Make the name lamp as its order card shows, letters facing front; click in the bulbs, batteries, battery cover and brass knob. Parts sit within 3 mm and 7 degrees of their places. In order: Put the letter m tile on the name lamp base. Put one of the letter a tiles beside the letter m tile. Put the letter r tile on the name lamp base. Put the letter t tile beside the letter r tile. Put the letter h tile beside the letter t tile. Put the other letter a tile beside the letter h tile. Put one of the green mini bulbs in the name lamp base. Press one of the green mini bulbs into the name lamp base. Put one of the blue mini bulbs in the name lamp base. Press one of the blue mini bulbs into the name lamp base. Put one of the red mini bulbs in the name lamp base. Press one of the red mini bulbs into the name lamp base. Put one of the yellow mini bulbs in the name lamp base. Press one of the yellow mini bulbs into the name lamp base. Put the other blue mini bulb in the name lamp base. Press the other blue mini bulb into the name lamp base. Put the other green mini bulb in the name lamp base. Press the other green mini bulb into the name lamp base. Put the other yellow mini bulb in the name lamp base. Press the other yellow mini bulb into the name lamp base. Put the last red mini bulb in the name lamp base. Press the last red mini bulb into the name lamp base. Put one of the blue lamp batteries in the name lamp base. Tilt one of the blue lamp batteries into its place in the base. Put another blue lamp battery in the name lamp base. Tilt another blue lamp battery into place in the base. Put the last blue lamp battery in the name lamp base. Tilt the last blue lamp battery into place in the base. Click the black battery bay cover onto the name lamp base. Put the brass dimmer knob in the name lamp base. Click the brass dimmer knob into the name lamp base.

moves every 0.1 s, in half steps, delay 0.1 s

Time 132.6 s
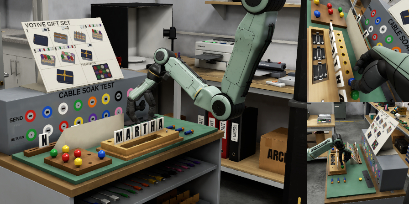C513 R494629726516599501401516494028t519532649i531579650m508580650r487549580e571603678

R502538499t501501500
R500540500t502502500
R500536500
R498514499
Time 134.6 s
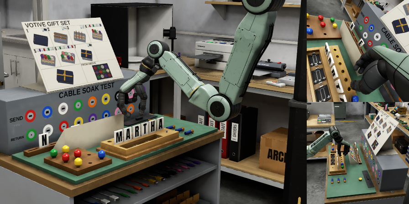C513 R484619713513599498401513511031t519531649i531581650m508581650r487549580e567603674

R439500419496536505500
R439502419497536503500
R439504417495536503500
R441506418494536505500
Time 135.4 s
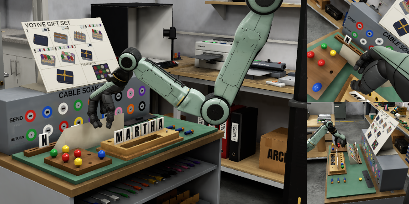C513 R457620676504599487421511560031t519531649i531581650m508581650r487549580e557601660

R443520425493534502500
R448522430496530501500
R457530441496522501500
R468534455496514501500
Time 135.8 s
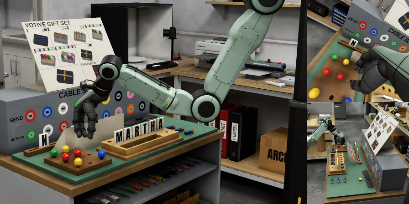C513 R444625659500598483439513578031t519531649i531581650m508581650r487549580e546596653

R483538474498506501500
R493538489
R498536499
R501528502
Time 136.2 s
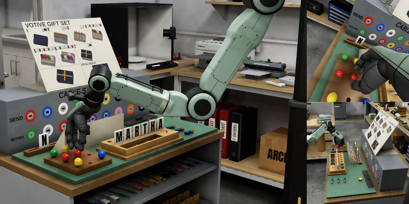C513 R439633652498598481444515582031t519531649i531581650m508581650r487549580e543595650

R502516501
R500506500
hold
hold
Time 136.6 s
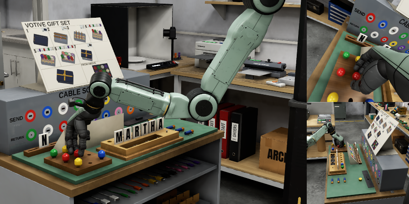C513 R439637652498598481444515581031t519531649i531581650m508581650r487549580e544595651

Rt500502500i500498500m500498500
Rt500506500i500494500m500494500
hold
Rt500505500i500494500m500494500
Rt500504500i500494500m500494500
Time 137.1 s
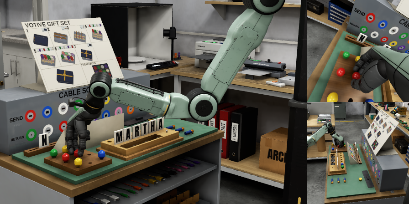C513 R439637652498598481444515581022t519535649i531577650m508577650r487549580e544595651

Rt500499500i500494500m500499500
Ri500494500
Rt500505499i499498499m500496498
Rt501512497i499498498m499494498r500500497
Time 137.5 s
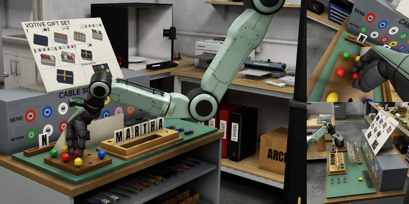C513 R439637652498598481444515582019t519535649i531571651m508575651r487549580e544595651

Rt501513497i499498498r500500496
R500496500t501511497i499496498
R500480500t501509498i499495499m500494498r500500497
R500462500r500500497
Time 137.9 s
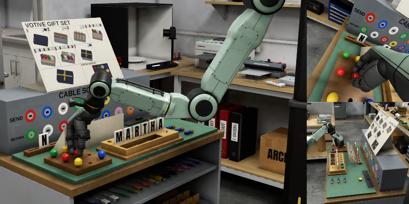C513 R439637652498598481444515581016t520538648i531572650m508574650r487549576e544595651

R503452503r500500497
R510448509500496500500t500509498r500501497
R518452524500490500500r500501497
R530460538500484500500t500511497i499495498r500501497
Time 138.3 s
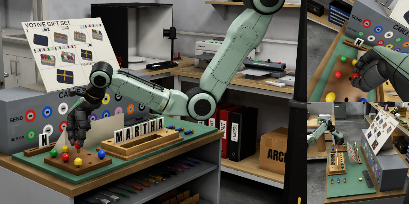C513 R440627653498598481443514581016t520537649i531572650m508573650r487549572e543595651

R542470554502476501500t500512497i499494498m500493497r500501497
R551474566502468501500
R557482574501464498500t501513496r500501498
R559488576501464498500r500501499
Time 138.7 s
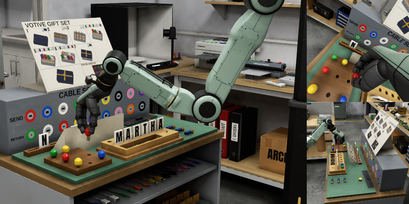C513 R449620664500598482429513569015t519538649i531571650m508573650r487550569e550598656

R559492576500464500500
R561496577500464500500
R561498577500466500500
R561500577500466500500
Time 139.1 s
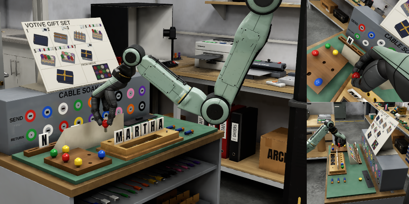C513 R462618681505598483413513547015t520538648i531571650m508573650r487551568e560602664

R560502579500464500500
R561504577499464498500
R559506576499464498500
R557506575498464499500
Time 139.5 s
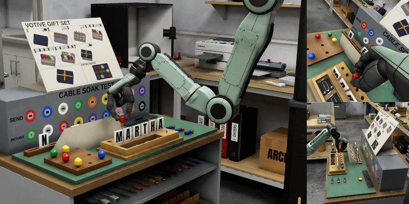C513 R476618699510598485403513522015t520538648i531571650m508573650r487551568e566603671

R555510573498468499500
R551516566499472498500
R541524552499480498500
R530528538499490498500
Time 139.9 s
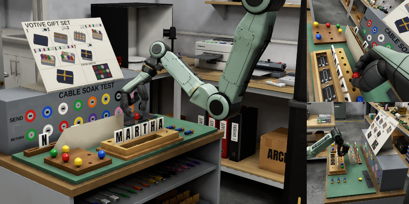C513 R489621715513598486401513497015t520538648i531571650m508573650r487551568e568602678

R516530522
R506528508
R502518501
R501506498502500501500
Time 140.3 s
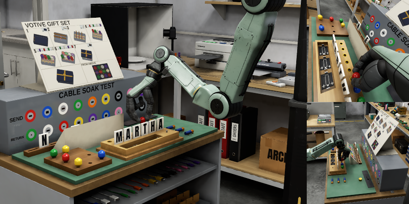C513 R493626720515598486401514492015t520538648i531571650m508573650r487551568e569602680

R498500499
hold
R500500500t500512497m499492497
R501504498502500499500
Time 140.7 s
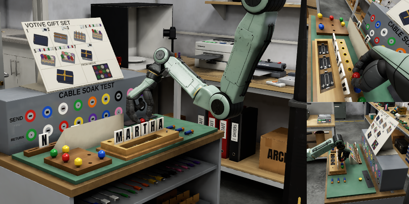C513 R493628720515598487401514492015t520538648i531571650m508573650r487551568e570602679

R499506498504500499500
R499506498
R501506498
R500508500
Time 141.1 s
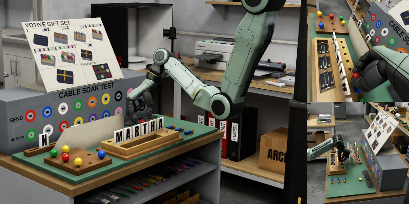C513 R493629720515598489401514492015t519538648i531571650m507573650r487551568e570602679

R500508500
hold
hold
hold
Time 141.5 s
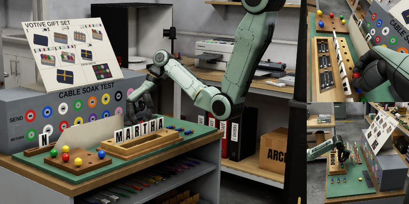C513 R493630720515598489401514492015t519538649i531571650m507573650r487551568e570603678

R500508500t500506498i500497499m500496498
R500514500t501500500i500500501m500499500
R500512500t500499500i500501500m500501500
R500504500
